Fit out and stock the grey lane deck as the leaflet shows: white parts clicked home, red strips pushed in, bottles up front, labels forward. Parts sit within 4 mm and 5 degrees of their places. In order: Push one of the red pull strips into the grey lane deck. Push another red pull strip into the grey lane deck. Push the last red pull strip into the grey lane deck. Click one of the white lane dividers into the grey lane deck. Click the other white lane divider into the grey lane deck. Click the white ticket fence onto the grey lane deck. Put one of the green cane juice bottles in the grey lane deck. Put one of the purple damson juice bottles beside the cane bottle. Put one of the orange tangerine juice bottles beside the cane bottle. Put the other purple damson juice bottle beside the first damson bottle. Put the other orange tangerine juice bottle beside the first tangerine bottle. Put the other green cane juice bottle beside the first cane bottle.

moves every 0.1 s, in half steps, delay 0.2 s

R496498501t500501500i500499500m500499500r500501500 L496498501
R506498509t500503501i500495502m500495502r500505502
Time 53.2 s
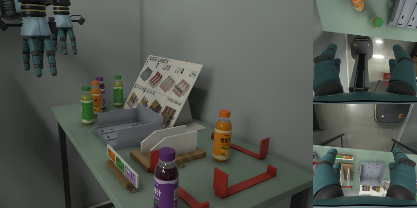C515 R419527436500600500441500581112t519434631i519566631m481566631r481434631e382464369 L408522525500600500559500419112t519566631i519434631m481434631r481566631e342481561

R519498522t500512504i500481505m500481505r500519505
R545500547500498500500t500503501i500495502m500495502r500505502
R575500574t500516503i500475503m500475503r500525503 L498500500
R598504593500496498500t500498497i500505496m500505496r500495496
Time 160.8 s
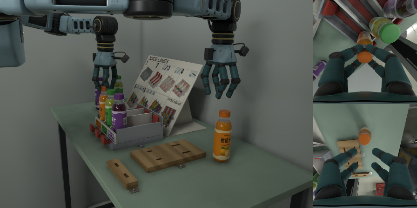C515 R544542441500600500542500409030t519477631i519523631m481523631r481477631e493484383 L452553499497600501468500405004t519509631i519489630m481486631r481514631e394497546

Lt500501500i500497500m500499500
Lt500502500i500497500m500498500r500503500
L498498500
L498492500t500504500i500497500m500496500r500504500
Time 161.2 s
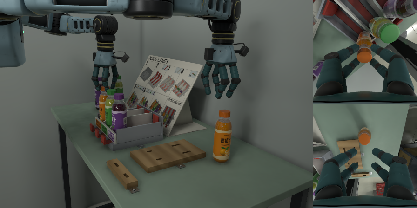C515 R544542441500600500542500409030t519477631i519523631m481523631r481477631e493484383 L452553499497600501468500405023t519519631i519480631m481481631r481519631e394497546

L498476500m500497500
L497458503
L490444521
L479442545
L465448585
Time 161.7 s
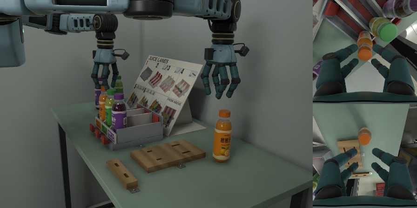C515 R544542441500600500542500409030t519477631i519523631m481523631r481477631e493484383 L452551499497600501468500405029t519523631i519478631m481477631r481523631e394495546

L451462621500502500500
L441476644500506500500
L439486652500508498500
L437492653500510498500
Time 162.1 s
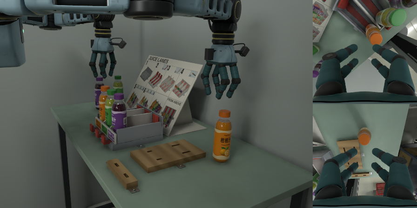C515 R544542441500600500542500409030t519477631i519523631m481523631r481477631e493484383 L448541511497600501468500405030t519523631i519477631m481477631r481523631e383491551

L437496653500510498500
L440500654502510498500
L440502654502508498500
L439506652502506498500
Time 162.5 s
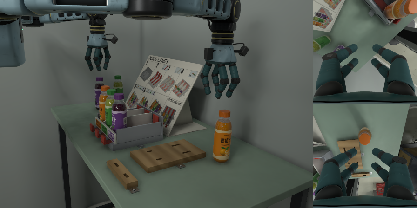C515 R543542441500600500542500409030t519477631i519523631m481523631r481477631e493484383 L439539534499600500463499407030t519523631i519477631m481477631r481523631e363489553

L441508644
L451514615
L466516581
L481512545
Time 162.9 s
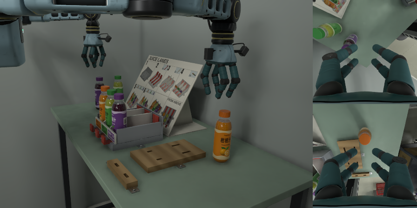C515 R543542441500600500542500409030t519477631i519523631m481523631r481477631e493484383 L428540563500600499459499409030t519523631i519477631m481477631r481523631e352487552

hold
hold
hold
hold
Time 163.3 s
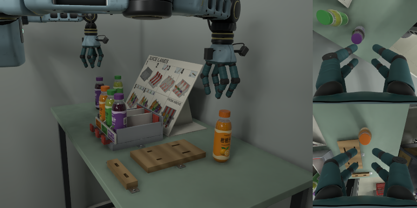C515 R543542441500600500542500409030t519477631i519523631m481523631r481477631e493484383 L424542574500600499459499409030t519523631i519477631m481477631r481523631e350487551

hold
hold
L499500496
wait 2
L500498498
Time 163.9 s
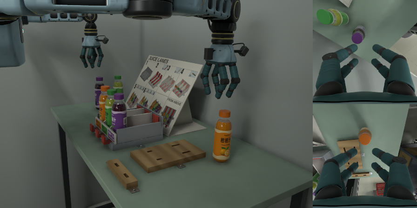C515 R543542441500600500542500409030t519477631i519523631m481523631r481477631e493484383 L424542574500600500459500409030t519523631i519477631m481477631r481523631e350487551

hold
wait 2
B503500500
B511500499
B520499498
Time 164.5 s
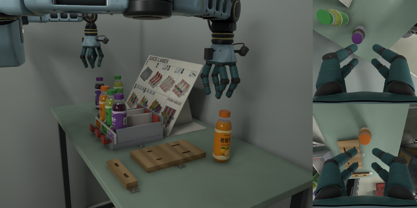C515 R543542441500600500542500409030t519477631i519523631m481523631r481477631e493484383 L424542574500600500459500409030t519523631i519477631m481477631r481523631e350487551

B521499498
B513500499
hold
L486492491
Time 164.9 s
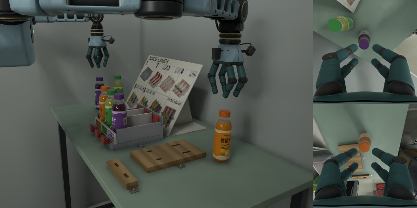C515 R551543444500600499542500409030t519477631i519523631m481523631r481477631e499484386 L432543577500600500458500409030t519523631i519477631m481477631r481523631e357487555

hold
hold
hold
hold
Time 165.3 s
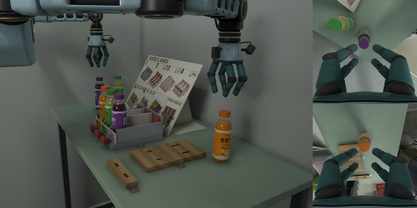C515 R549541443501600500542500409030t519477631i519523631m481523631r481477631e499484385 L430542577501600500458500409030t519523631i519477631m481477631r481523631e356487555

hold
hold
hold
hold
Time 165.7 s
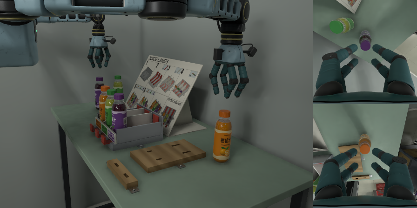C515 R550543444500600499542500409030t519477631i519523631m481523631r481477631e499484386 L431543577500600500458500409030t519523631i519477631m481477631r481523631e357487555

hold
hold
L500516498
L498536498
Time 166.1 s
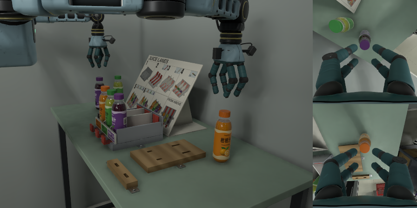C515 R550542444500600500542500409030t519477631i519523631m481523631r481477631e499484386 L431542577500600500458500409030t519523631i519477631m481477631r481523631e357487555

L496564499
L498580498t500499500m500501500
L498574498t500497500i500505499m500506499r500494499
L498556498i500502500m500503500r500497500
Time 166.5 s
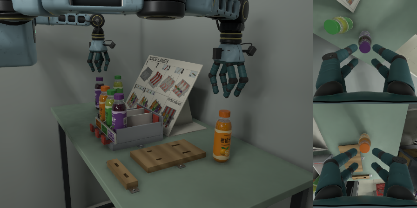C515 R550542444500600500542500409030t519477631i519523631m481523631r481477631e499484386 L431549577500600500458500409030t519523631i519477631m481477631r481523631e357488555

L500530498i500505499m500505499r500495499
L499512496t500501500i500499500m500500501r500501500
Lt500500501i500500501m500499500r500501500
Lt500499500
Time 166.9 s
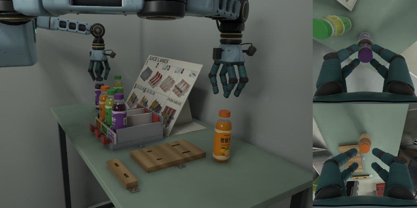C515 R550542444500600500542500409030t519477631i519523631m481523631r481477631e499484386 L431559577500600500458500409024t519521631i519481630m481481631r481519630e358491555

Lt500499500
hold
Lt500498500i500503499m500502500r500499500
Lt500495498i500508497m500508498r500494498
Lt500495500i500506500m500505500r500496501
Lm500504501r500497501
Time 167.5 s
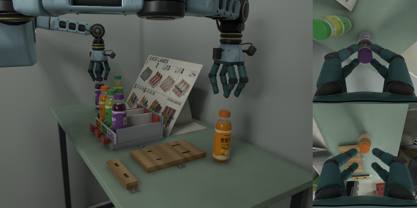C515 R550542444500600500542500409030t519477631i519523631m481523631r481477631e499484386 L431559577500600500458500409022t519519631i519481631m481481631r481520630e358491555

Lt500497501i500502501m500503501r500498501
Lt500496500i500504500m500504500r500496500
Lt500495500i500505500m500499500r500495500
Lt500495500i500505500r500499500
Lt500498499i500503498m500506498r500496498
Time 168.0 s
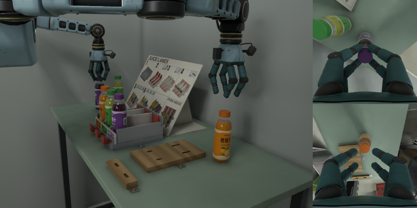C515 R550542444500600500542500409030t519477631i519523631m481523631r481477631e499484386 L431559577500600500458500409011t519514631i519487631m481486631r481516631e358491555

L498498498t500497498i500507497m500512496r500492497
Lt500498498i500506497m500510497r500493497
Li500505498
L499492496i500504498m500506498
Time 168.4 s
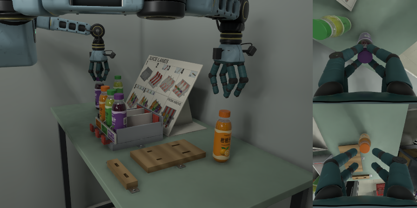C515 R550542444500600500542500409030t519477631i519523631m481523631r481477631e499484386 L431559577500600500458500409006t519511631i519489631m481487631r481514631e358491555

L499484496
L501466496
L502442491
L511416475
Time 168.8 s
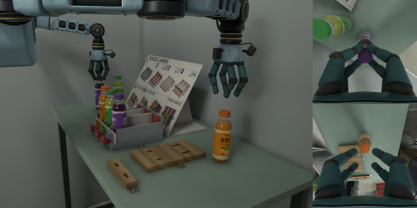C515 R550542444500600500542500409030t519477631i519523631m481523631r481477631e499484386 L431558577500600500458500409005t519511630i519490630m481487631r481514631e358491555

L524394450i500505498m500508497r500492497
L541392417t500497499i500506498m500509497r500491497
L558406389t500496499
L568428369498498502500
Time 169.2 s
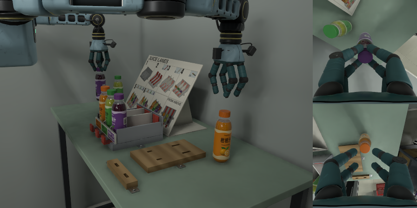C515 R550542444500600500542499409030t519477631i519523631m481523631r481477631e499484386 L433544573500600500458500409005t519511630i519490630m481487631r481514631e357489555

L574448359498494502500e584500508
L576464352498490500500i500506497m500509496e597500503
L576476350500490500500e604498500
L576484350500490500500e615502491
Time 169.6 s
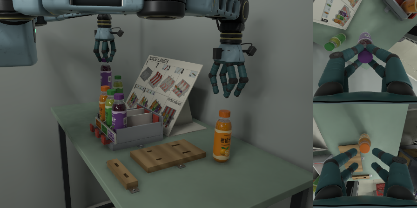C515 R550542444500600500542500409030t519477631i519523631m481523631r481477631e499484386 L445532552500600500460500408004t519511630i519490630m481488631r481514631e367488557

L576492350500488500500e623506481
L578492350498488498500
L577498348498488498500
L575500348498490498500
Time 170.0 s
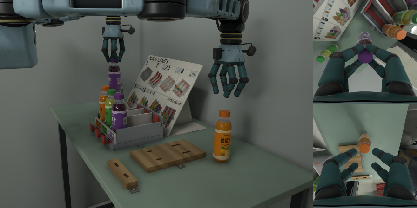C515 R550542444500600500542500409030t519477631i519523631m481523631r481477631e499485386 L458530527499600501466500406004t519511630i519490630m481488631r481514631e385488556

L576502350500492498500
L576504350500494498500
L574506353500496498500
L564508371i500505498r500490496
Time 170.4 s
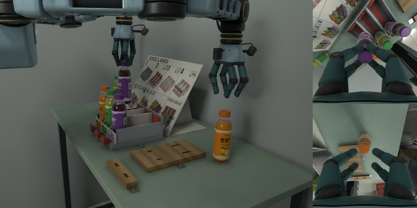C515 R550542444500600500542500409030t519477631i519523631m481523631r481477631e499484385 L471531502499600500472500404004t519511630i519490630m481488631r481514631e407489547

L548512401
L530512438
L512508471
hold
